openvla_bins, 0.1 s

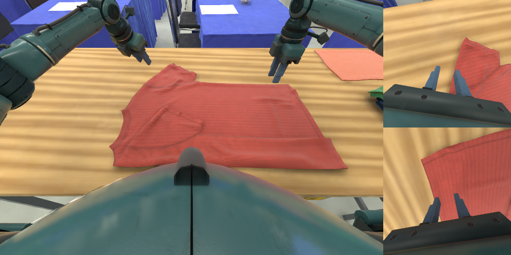R 300 -187 559, 0 65 76, 1 76 -65, 34. L -190 -269 612, 21 23 95, 88 38 -29, 34. Base. Head 0 54. Camera 1215, 0 -59 -81

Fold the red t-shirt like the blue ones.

128 128 129 127 127 128 86 128 128 129 129 128 128 86 128 128 128 128 128
